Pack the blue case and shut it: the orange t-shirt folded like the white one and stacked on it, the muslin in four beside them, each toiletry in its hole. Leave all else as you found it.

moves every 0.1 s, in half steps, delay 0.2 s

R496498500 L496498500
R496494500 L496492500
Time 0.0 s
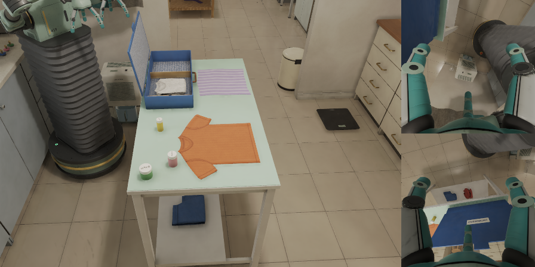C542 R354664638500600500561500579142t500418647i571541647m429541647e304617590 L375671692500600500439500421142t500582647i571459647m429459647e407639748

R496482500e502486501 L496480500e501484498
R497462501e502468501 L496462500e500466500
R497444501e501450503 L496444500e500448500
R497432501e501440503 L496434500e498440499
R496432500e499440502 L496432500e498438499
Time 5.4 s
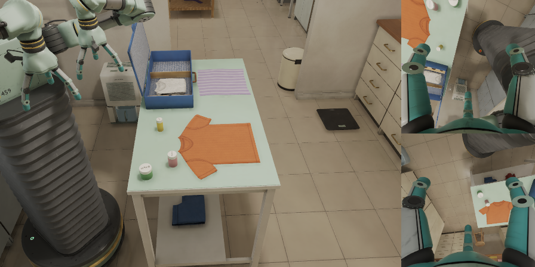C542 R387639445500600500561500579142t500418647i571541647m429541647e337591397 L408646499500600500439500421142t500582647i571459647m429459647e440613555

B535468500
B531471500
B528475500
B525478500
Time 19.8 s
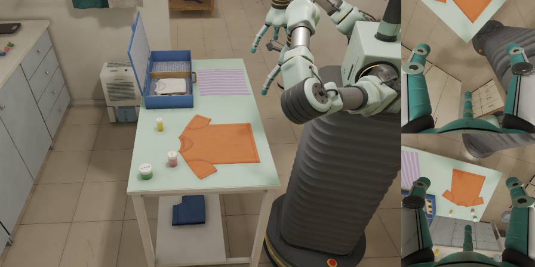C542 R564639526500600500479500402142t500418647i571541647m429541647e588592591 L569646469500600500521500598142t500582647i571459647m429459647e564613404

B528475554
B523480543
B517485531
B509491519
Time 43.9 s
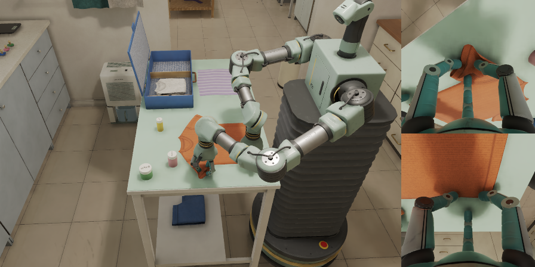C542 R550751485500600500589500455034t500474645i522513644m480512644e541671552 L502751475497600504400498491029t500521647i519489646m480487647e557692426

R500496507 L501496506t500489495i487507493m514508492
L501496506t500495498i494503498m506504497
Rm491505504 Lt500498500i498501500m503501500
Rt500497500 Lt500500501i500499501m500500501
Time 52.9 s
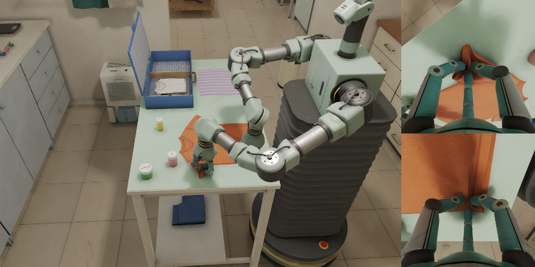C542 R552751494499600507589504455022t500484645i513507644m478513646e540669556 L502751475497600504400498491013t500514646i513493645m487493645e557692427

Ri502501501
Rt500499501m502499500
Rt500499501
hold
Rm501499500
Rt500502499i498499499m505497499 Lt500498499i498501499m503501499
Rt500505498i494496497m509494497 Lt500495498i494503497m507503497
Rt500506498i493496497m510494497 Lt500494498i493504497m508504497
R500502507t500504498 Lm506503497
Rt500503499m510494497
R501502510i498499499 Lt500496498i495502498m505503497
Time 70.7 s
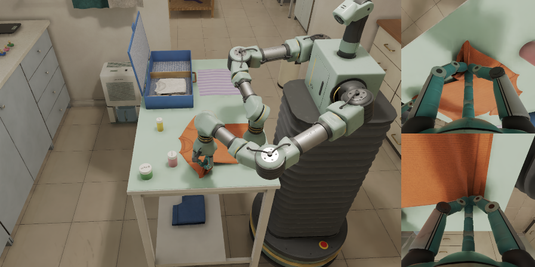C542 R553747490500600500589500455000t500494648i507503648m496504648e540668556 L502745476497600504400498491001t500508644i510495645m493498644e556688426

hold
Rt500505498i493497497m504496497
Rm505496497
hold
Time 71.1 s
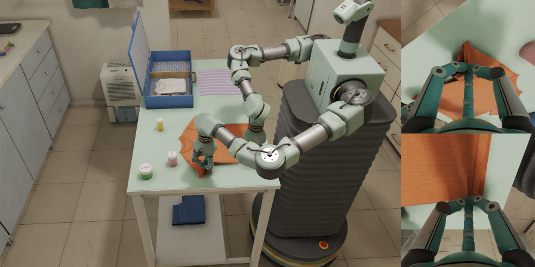C542 R553745490500600500589500455000t500493648i507504648m495504648e540666556 L502745476497600504400498491001t500508644i510495645m493498644e556688426

Rt500505498i494497497m504496497
Rt500504498i495497497m504497498
hold
hold
Rm504497497
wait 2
Rt500504497m505496497
Ri494497496
Rt500505497i493496496
Rt500506497m506496496
hold
R500496500t500499499i499500498m500499498 L502492504497504501500
R498492496t500483501i513508500m486507501 L504486505496508500500
R496490491t500474500i524514499m475514500 L504480509494512501500
R496486488t500473500i524514500m475514500 L503476511493514500500
R494486487 L502472515492518502500
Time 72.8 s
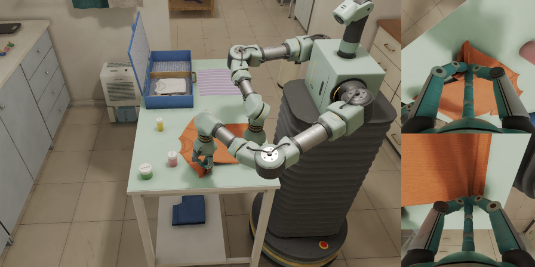C542 R552745490500600500589500455005t500489647i509505647m492505647e540666556 L502744476497600503400498493001t500508644i510495645m493498644e555687427

R494486487t500493499 L503468518490520501500m505501498
R493488489 L504466524490522501500i492504496
R491488488497500501500 L503468525488524500500
R489490488 L501470529490524501500t500503502i503498503m497498503
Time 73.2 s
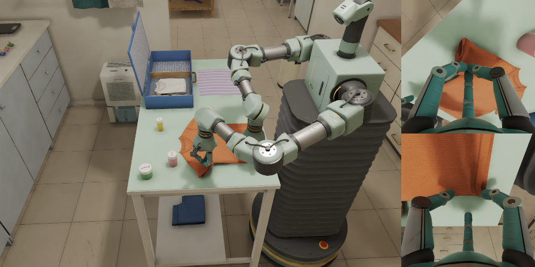C542 R551744488500600500589500455059t500462647i532518647m468519647e540665554 L502741477497600499400497502000t500507644i508496644m494497644e553684428

R486492489 L499468532490522501500t500499502i500500503m500500503
R485494490 L499468539493520500500
R485494493 L499468547493518500500t500496500i496502500m504502500
R487496494 L500472552494518501500t500498500m503501500
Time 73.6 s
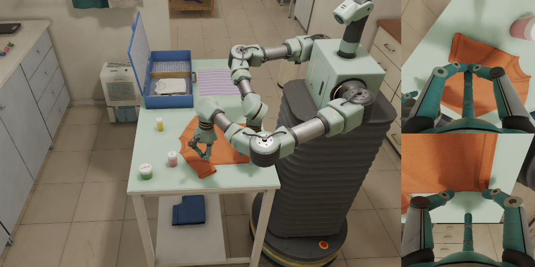C542 R549742486500600499589500455060t500462647i533519647m467519647e541665553 L502736482496600494401497516003t500509646i509495646m492496646e550679432

R490496496 L502480546494514501500t500496498i494503497m506503497
L502488532497510501500t500495498m506504497
hold
Li495503497m506504497
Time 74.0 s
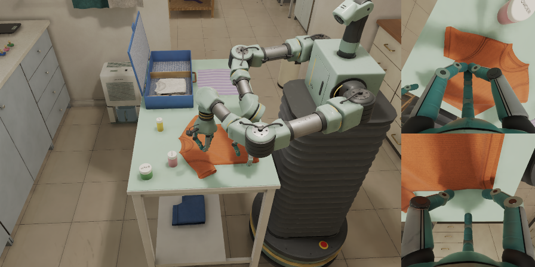C542 R547742484500600499589500455060t500462647i533519647m467519647e541664552 L501732489495599491403497526000t500507647i507496647m493496648e547674439

L502496501
hold
L504498498500498500500t500503500i501499500m499500499
L506498490t500521502i519489502m480489502
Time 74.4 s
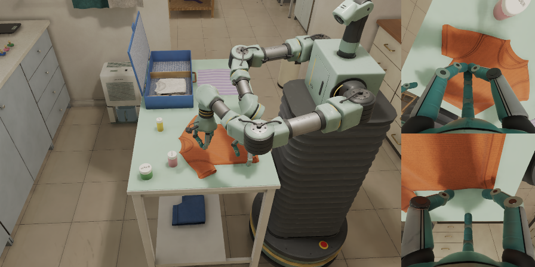C542 R546742484500600499589500455060t500462647i533519647m467519647e541664552 L501732491495599490404498528000t500507647i507496647m494496648e547674440

L508498484500496500500t500538501i532482501m466481500
L510498480503494499500t500538499i536479499m463479499
L511500479503494499500t500527498
L512500477503492499500t500513498
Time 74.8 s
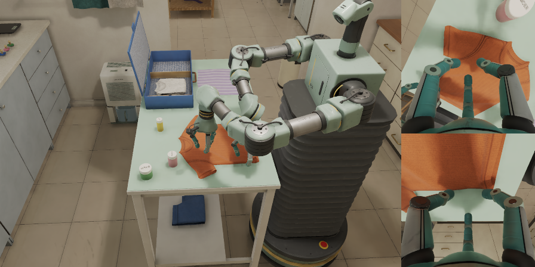C542 R546742484500600499589500455060t500462647i533519647m467519647e541664552 L502732489495599490404498526051t500535649i528484649m472484649e547674439

L510500476503492499500
L510500476503492499500
L510502476503492499500
L510504476503492499500
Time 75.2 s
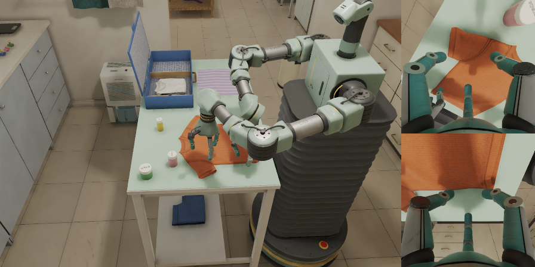C542 R546742484500600499589500455060t500462647i533519647m467519647e541664552 L503732485496600492402498522092t500554647i546473647m453473647e549675435

L511504474503492499500
L511504474503492499500
L511506474503492499500
L511506474501490498500
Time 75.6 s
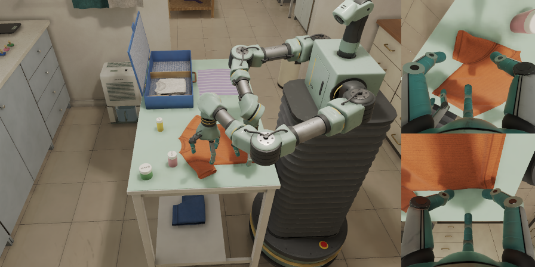C542 R546742484500600499589500455060t500462647i533519647m467519647e541664552 L505733480496600493402498518092t500554647i547473647m453473647e551676430

L510508476504490498500
L509508478504490498500
L509510478504490498500
L508510479503490499500
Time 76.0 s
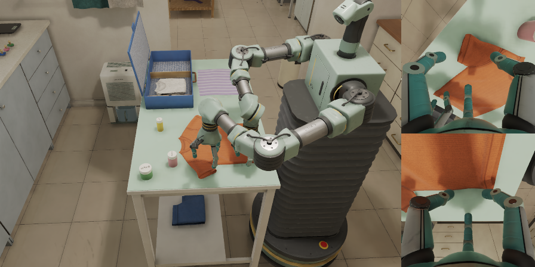C542 R546742484500600499589500455060t500462647i533519647m467519647e541664552 L506735476498600495401498512092t500554647i547473647m453473647e553677426

L508510479503490499500
L508510484503490499500
L507510485503490499500
L506512487503490499500
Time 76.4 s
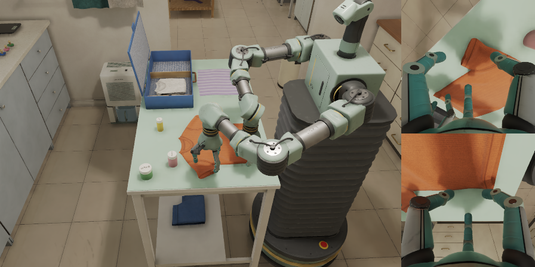C542 R546742484500600499589500455060t500462647i533519647m467519647e541664552 L507737472499600497400499507092t500554647i547473647m453473647e555679423

L506512487503490499500
L505512492504490498500
L504512493503492499500
L503512495503494499500
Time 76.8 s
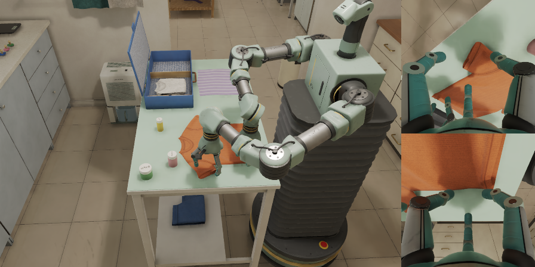C542 R546742484500600499589500455060t500462647i533519647m467519647e541664552 L508739470499600498400499501092t500554647i547473647m453473647e557681421

L502514497
L502514497
L504516498
L504516498
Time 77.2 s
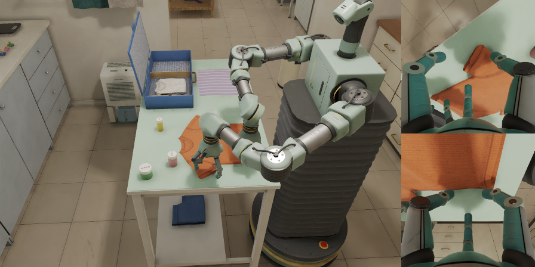C542 R546742484500600499589500455060t500462647i533519647m467519647e541664552 L508742469500600500400500498092t500554647i547473647m453473647e558683420

L503516499
L503516499
L503518499
L503518499
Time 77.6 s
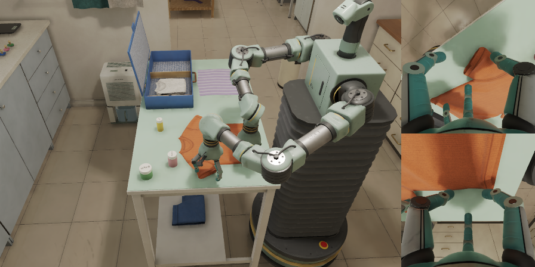C542 R546742484500600499589500455060t500462647i533519647m467519647e541664552 L508745468500600500400500498092t500554647i547473647m453473647e559685420

L502516501
L502514501
L502514501
L502514501
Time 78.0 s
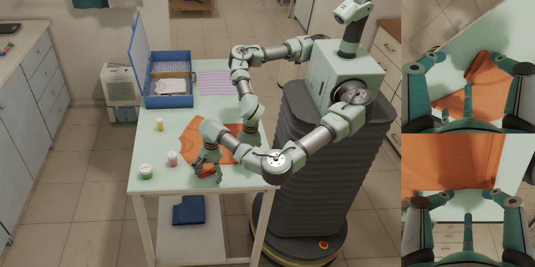C542 R546742484500600499589500455060t500462647i533519647m467519647e541664552 L508748468500600500400500498092t500554647i547473647m453473647e559687420

L502510501
hold
hold
hold
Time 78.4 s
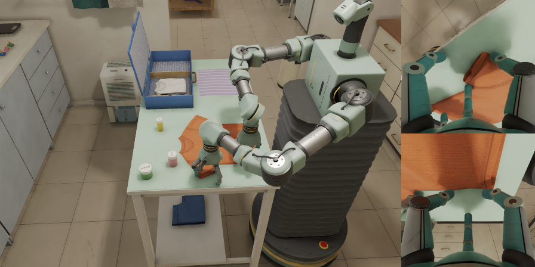C542 R546742484500600499589500455060t500462647i533519647m467519647e541664552 L508751468500600500400500498092t500554647i547473647m453473647e560689420

L502496504t500498500i499501500m501501500
L501496506t500490500i491505500m509505500
Lt500488500i490506500m510506500
L499496506t500488500i490506500m510506500
Lt500488500i490506500m511506500
L499498506t500488500i490506500m511506500
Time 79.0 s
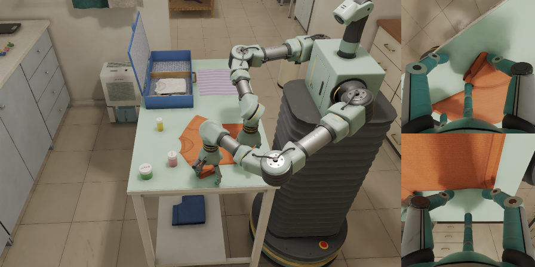C542 R546742484500600499589500455060t500462647i533519647m467519647e541664552 L508751468500600500400500498077t500546647i540477647m459477647e560689420

L500498507t500487500i490506500m511506500
Lt500487500i489506500m511506500
L501498506t500494500i490506500m510505500
L501498506t500494500i495503500m505503500
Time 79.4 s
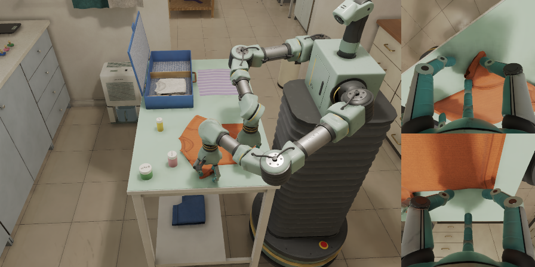C542 R546742484500600499589500455060t500462647i533519647m467519647e541664552 L507751469500600500400500498050t500532647i529483647m471484647e559689421

Lt500497499m502501499
L500498507t500492498i495503498m506504497
Lt500490496i490506495m511507495
L499496506t500490496i488507495m512507495
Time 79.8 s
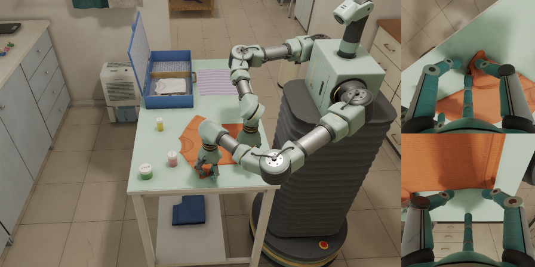C542 R546742484500600499589500455060t500462647i533519647m467519647e541664552 L507751469500600500400500498032t500524647i521488647m479488647e559689421

L500496504t500494498i493504497m507504497
L499496506t500499500i499500500m501501500
Lt500502502i503498502m498499502
L499496506i504498503m497498503
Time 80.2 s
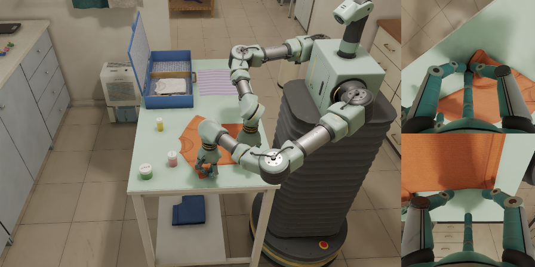C542 R546742484500600499589500455060t500462647i533519647m467519647e541664552 L507751470500600500400500498008t500513643i510494642m490494642e558689422

Li504498502m497498502
L500496507t500501501
Li502499501m498499501
L500498507t500501501m498499501
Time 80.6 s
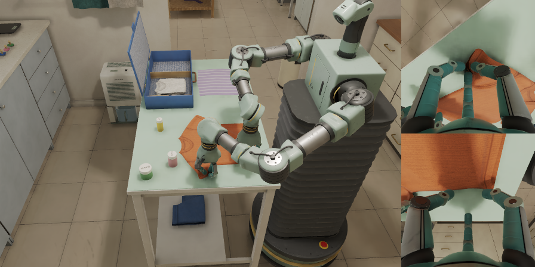C542 R546742484500600499589500455060t500462647i533519647m467519647e541664552 L506751470500600500400500498014t500515645i513492645m487493645e558689423

hold
hold
hold
Lt500499500i499501500m501501500
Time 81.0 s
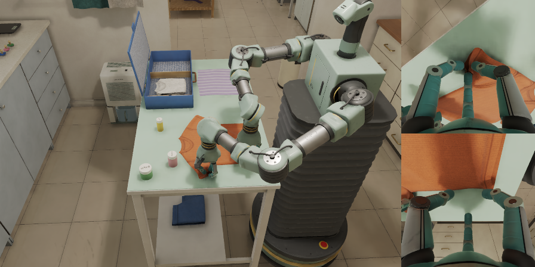C542 R546742484500600499589500455060t500462647i533519647m467519647e541664552 L506751471500600500400500498017t500516646i515491645m486492645e558689423

Lt500496498i495503498m505503498
L500496504t500492497i491505496m509505496
Lt500492496i490506495m510506495
L500496504
L501498506t500496499i495503498
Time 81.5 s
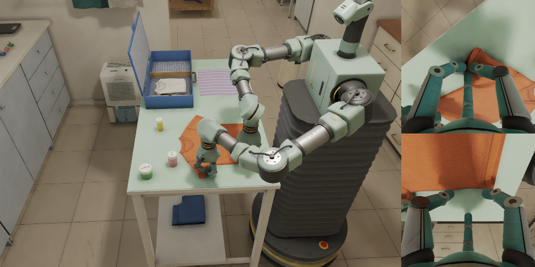C542 R546742484500600499589500455060t500462647i533519647m467519647e541664552 L506751471500600500400500498005t500510644i509495643m491495643e558689423

Lt500495498m504503498
Lt500495498
Lt500494498m504503498
Li495503498
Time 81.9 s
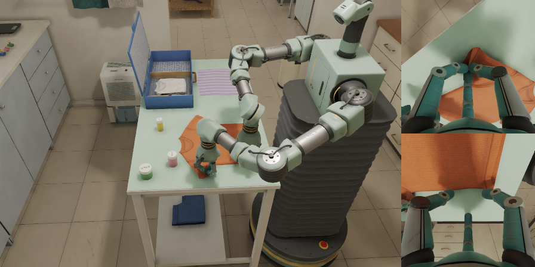C542 R546742484500600499589500455060t500462647i533519647m467519647e541664552 L506751472500600500400500498001t500510644i507496643m494496642e557689424

L501496503m505503498
Lt500494497m505504497
Lt500493497i494504497
Lm505504497
hold
hold
Li494505496
hold
L503498502
hold
Lm505504497
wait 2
L503492502t500492496
L502488504
L501482506
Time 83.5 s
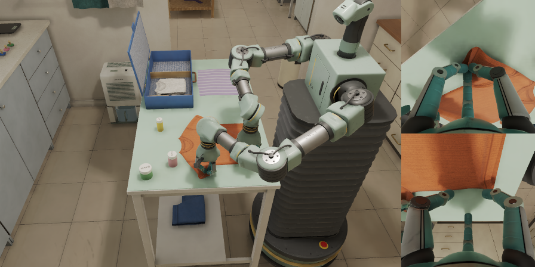C542 R546742484500600499589500455060t500462647i533519647m467519647e541664552 L505751472500600500400500498000t500509645i507495644m495496643e557689424

L501476506
L503472507
L503468507
L502468508
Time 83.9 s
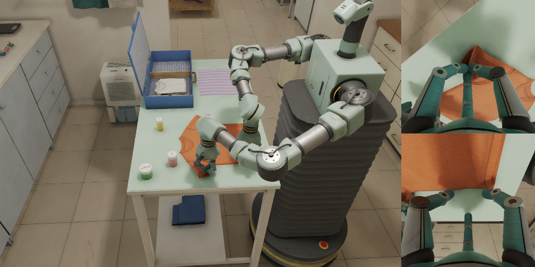C542 R546742484500600499589500455060t500462647i533519647m467519647e541664552 L505748473500600500400500498000t500509645i507495644m495496643e557688424

L502470508
hold
Li493504496
L506490506
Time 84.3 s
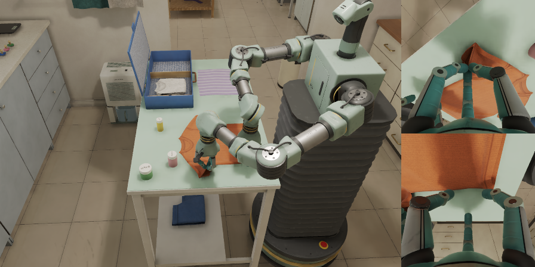C542 R546742484500600499589500455060t500462647i533519647m467519647e541664552 L505744473500600500400500497000t500510646i507496644m496496642e556685424

hold
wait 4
Le495490504
Le491472504
Le489460503
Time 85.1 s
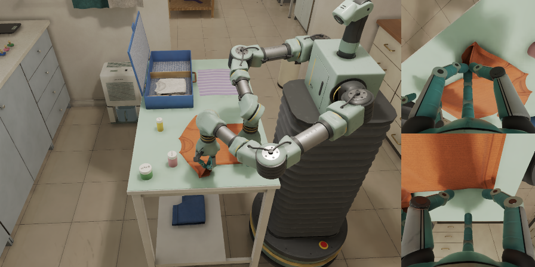C542 R546742484500600499589500455060t500462647i533519647m467519647e541664552 L505744473500600500400500497000t500510646i507496644m496497642e556684424

L503490507e488454504
L503482511499504502500e489460507
L504474517496510502500e488464511
L503466525493516503500e486468519
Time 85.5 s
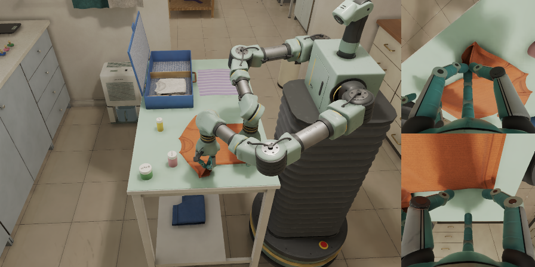C542 R546742484500600499589500455060t500462647i533519647m467519647e541664552 L505744473500600500400500498000t500510646i507496644m496497642e555679424

L501464529493520503500m505503497e480468528
L497462538492524502500t500499501i501499503m497498504
L499462547491526504500t500498501m497499504
L500460561491524504500t500497501i499500502m499500503
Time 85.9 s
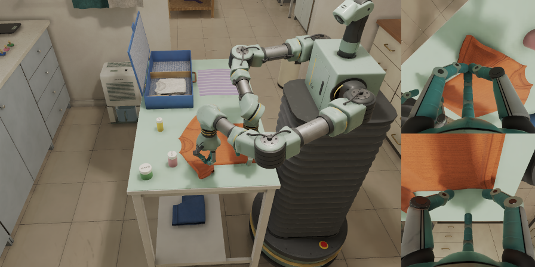C542 R546742484500600499589500455060t500462647i533519647m467519647e541664552 L505739476499600497400499505000t500508645i507497644m495497642e553673426

L499458573491524504500t500496500i496502500m502502501
L499464584492522502500m503502500
L500474568494516501500t500496498i497502498m503502498
L500486542t500494497i494503497m505503497
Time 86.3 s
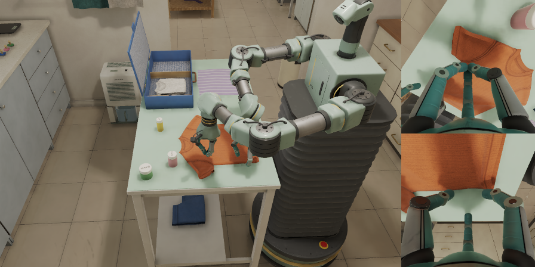C542 R546742484500600499589500455060t500462647i533519647m467519647e541665552 L505734485496600493402497519001t500507647i508495647m493495647e549668433

L499492516499504502500
hold
hold
L503498502
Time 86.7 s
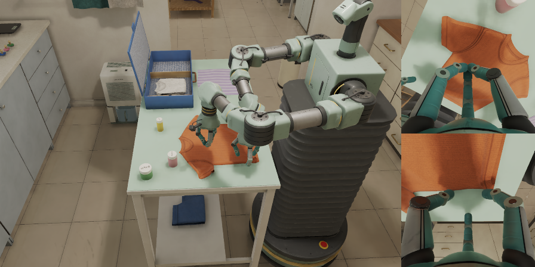C542 R546742484500600499589500455060t500462647i533519647m467519647e541664552 L504731493495599491403498526000t500507647i507496647m494495647e546665440

hold
Rt500495500i504503500m496502500 L502498497500498500500t500498499i498502498m502502499
R504498505 L503500488t500513501i510495501m490495501
L502502478503494499500t500526500i523487500m477487500
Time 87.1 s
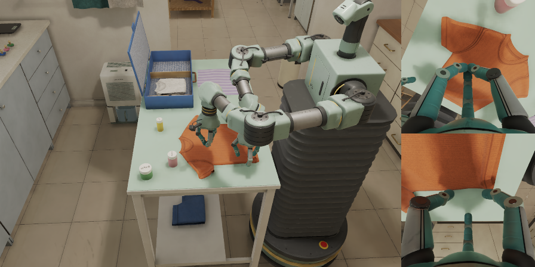C542 R546742484500600499589500455061t500462647i533519647m467519647e541665552 L504731493495599491403497526000t500507647i507496647m493495647e546665441

R507498504 L502504471503492499500t500528499i526485500m473485500
R507498504 L501506468503492499500t500521498
R508498505 L502508466503492499500t500511499
R508500505 L503508464504490498500
